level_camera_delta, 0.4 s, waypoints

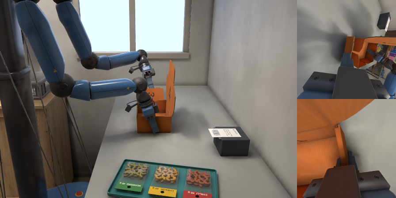R 34 547 1133, 33 94 1, 3 0 -100, 14. L 19 461 1495, 28 73 -62, 2 -65 -76, 0. Base. Camera 568, 0 33 94, 100 0 0

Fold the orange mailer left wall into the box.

R501508499500500499497 L506476450484498498559 B500500500
